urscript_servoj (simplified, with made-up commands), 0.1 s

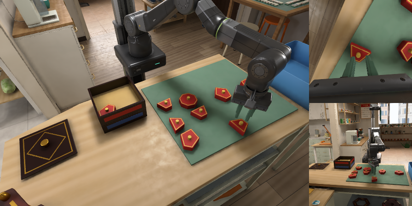R joints -13 69 29 0 82 67, 790 103 81, -1 0 -100, -81 -59 0, 26. Torso joints 473. Base. Camera 1037 -361 616, -64 28 -72, 45 89 -6
servoj([-0.2272, 1.1993, 0.5116, 0.0025, 1.4329, 1.1659])
rq_move(196)
set_torso([0.473])
set_base([0.000, 0.000, 0.0000])

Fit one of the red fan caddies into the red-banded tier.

servoj([-0.2333, 1.2187, 0.4851, 0.0042, 1.4352, 1.1711])
